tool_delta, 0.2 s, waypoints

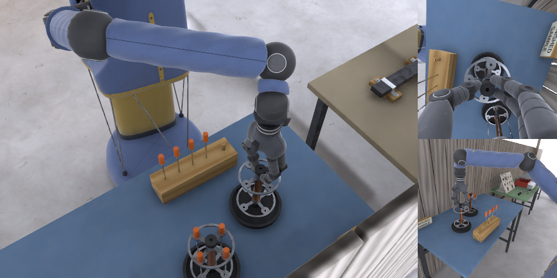R 133 996 642, 0 100 1, 66 0 -75, 20, tips 0 -23 177, 15 15 177, -15 23 178. Base. Camera 1214, -1 80 60, 100 1 0

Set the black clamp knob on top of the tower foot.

R500502500500500530485t500502499i500498499m500498499 B500500500
